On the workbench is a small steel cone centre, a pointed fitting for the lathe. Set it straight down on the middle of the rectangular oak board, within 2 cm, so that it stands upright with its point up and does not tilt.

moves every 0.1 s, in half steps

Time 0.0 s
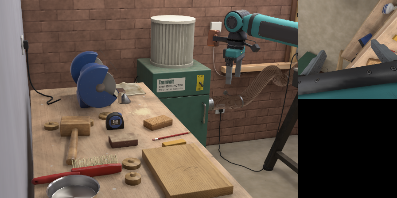C518 R587603631500600500452500412110

R502498499500500500496
R489502508500498504500
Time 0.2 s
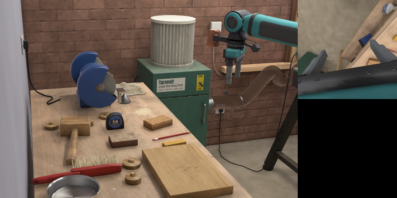C518 R587603631500600500452500412106

R469510522502494508496
R440522544504490516500
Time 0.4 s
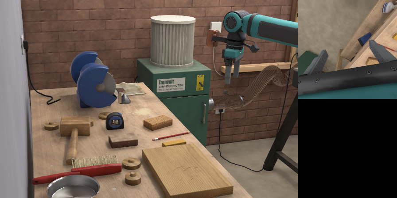C518 R585603633498600500454499411102

R416532564505486522496
R399536578506484528500
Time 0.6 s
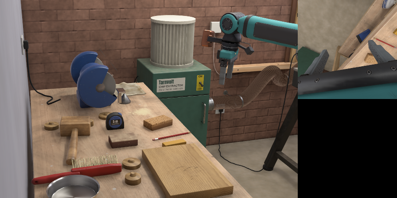C518 R579606638493600501457498410098

R389538586506482531496
R387538589507482533500
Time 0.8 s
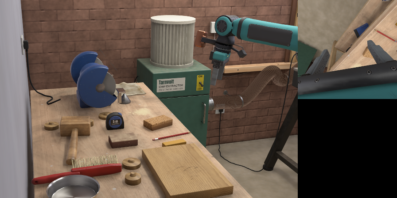C518 R570609644485599502461496408094

R386538592507480533500
R386536592507480533500
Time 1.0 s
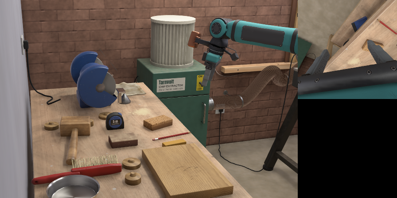C518 R562612651477597502467494406094

R386536592507480533500
R386534592507482533500
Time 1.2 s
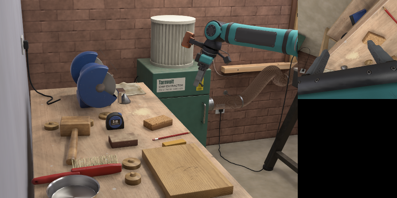C518 R553615658469595502472493404094

R386534592507482533500
R386534592507482533500
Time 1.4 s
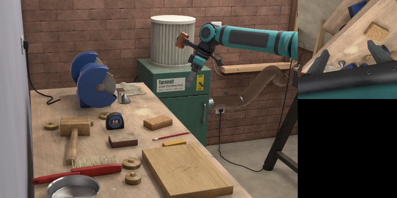C518 R544617665461592502477492403094

R384534593507482533500
R385534590507480533500
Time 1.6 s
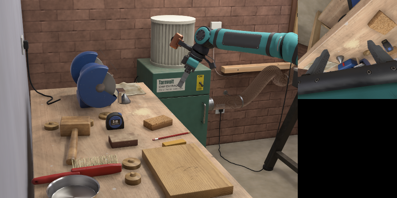C518 R536620672454589501482492402094

R385534590508480535500
R384534588508480535500
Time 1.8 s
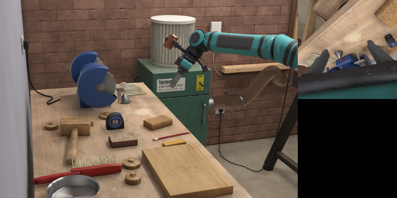C518 R527623678447585500489492401094

R386534587508482535500
R385536586507482533500
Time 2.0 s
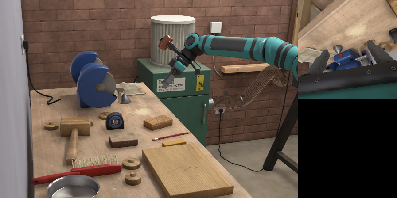C518 R518626685440580498494493400094

R387540585507482533500
R385542581507482533500
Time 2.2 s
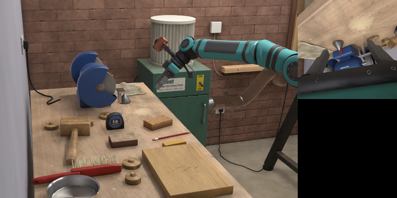C518 R510629691434575496499495400094

R386546578505480534500
R390548569506482531500
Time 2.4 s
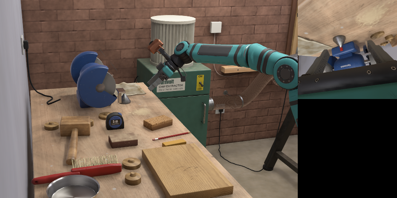C518 R501632697428569494505496400094

R397550558505482529500
R413548541504486525500
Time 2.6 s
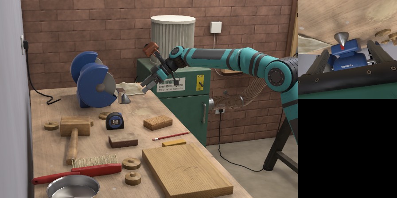C518 R493636702424564491510498400094

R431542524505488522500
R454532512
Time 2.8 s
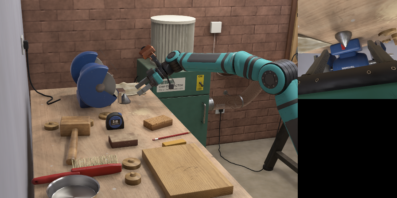C518 R488640704421560489513499401094

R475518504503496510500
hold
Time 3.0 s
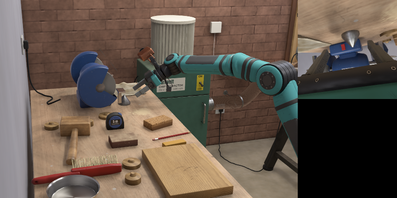C518 R486642704419558489514500401094

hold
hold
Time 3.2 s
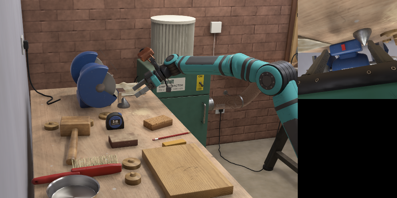C518 R486642705419557489514501401094

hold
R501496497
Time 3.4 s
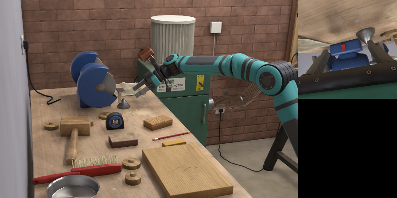C518 R486642705419557489514501401094

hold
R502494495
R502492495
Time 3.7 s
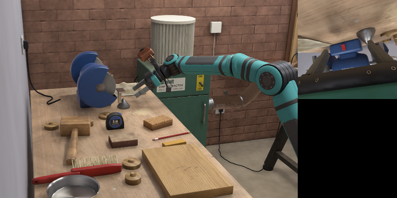C518 R486642705419557489514501401094

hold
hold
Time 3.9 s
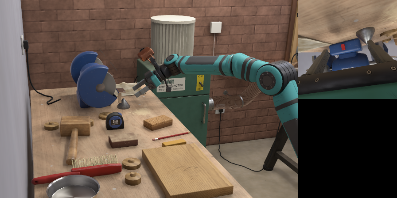C518 R486641704419557489514501401094

hold
R497502465500494500500
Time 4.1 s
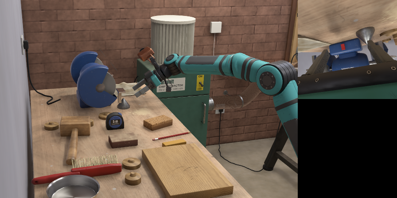C518 R486641704419557489514501401094

R489508433500488500500
R468522408500480500500
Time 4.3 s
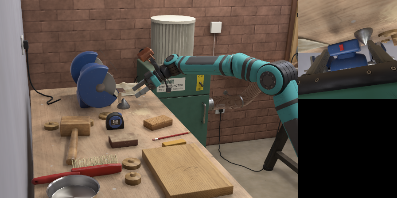C518 R485642701419557487516501401094

R448536405500478500500
R435544424500480500500
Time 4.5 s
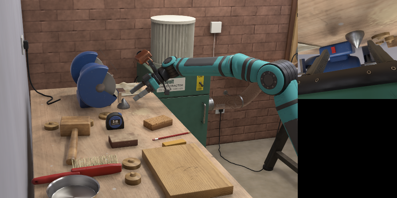C518 R483644694420557483521501402094

R434546445
R444536464
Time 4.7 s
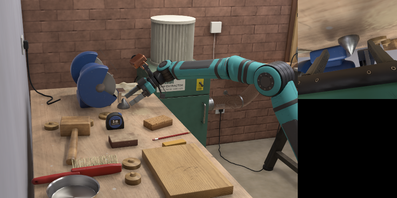C518 R477648689421558479526501403094

R459526479
R475514488
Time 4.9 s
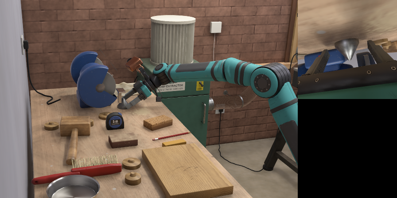C518 R474651687421558479527501404094

hold
hold
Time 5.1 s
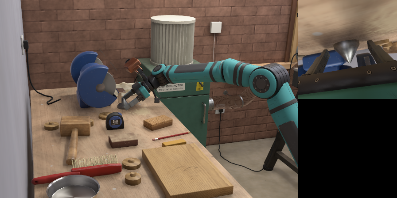C518 R472652687421557478527501404094

R498498496500500500460
R501498497500500500460
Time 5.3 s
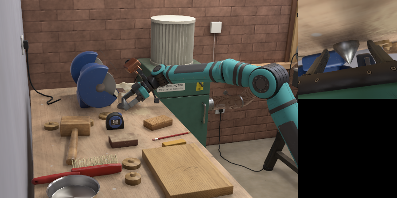C518 R472652687421557478527501404084

R501496497500500500460
R501498497500500500460
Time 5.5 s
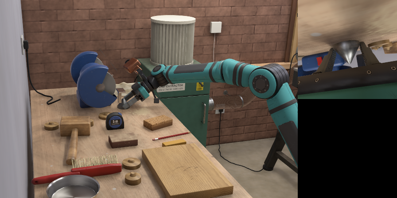C518 R472652687421557478527501404059

R501498497500500500490
R501498497500500500490
R501498497500500500490
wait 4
R516482500
R536466503500502500500
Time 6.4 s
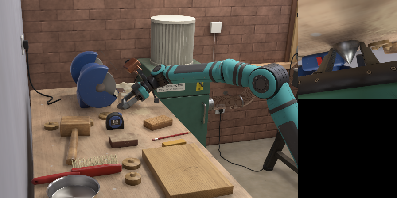C518 R472652687421557478527501404059

R568438504
R591418496500504500500
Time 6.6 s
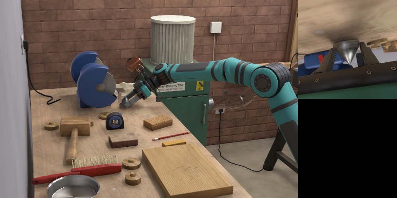C518 R476649687421557479526500404059

R599412469
R597422436500504500500
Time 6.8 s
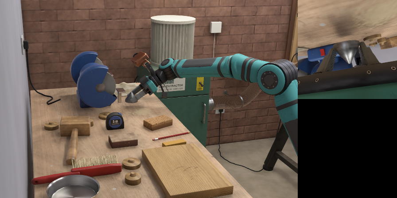C518 R483642687421557480525500403059

R580438400500504500500
R565454373
